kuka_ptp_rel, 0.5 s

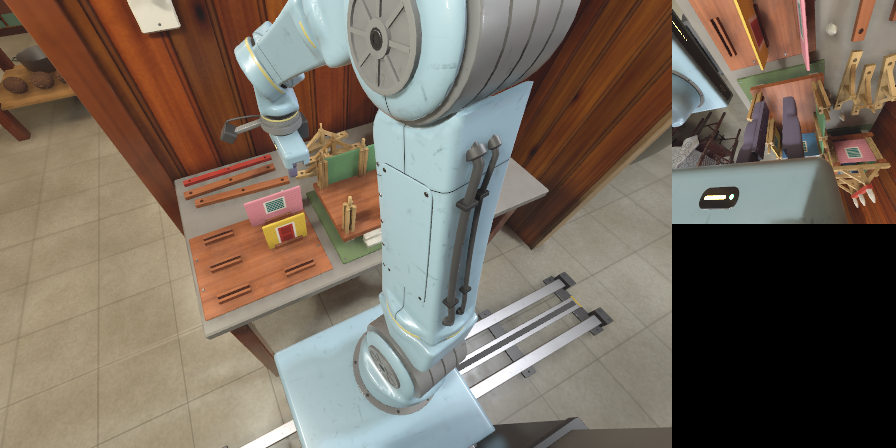R joints -9 8 -1 115 -18 67 81, 443 55 203, 0 0 -100, 100 -2 0, 18. Torso joints 422. Base. Camera 6 154 611, 53 -24 -81, -42 -91 0

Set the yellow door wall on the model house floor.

PTP_REL {A1 -6.19, A2 4.09, A3 3.35, A4 9.64, A5 4.24, A6 -16.51, A7 15.05}
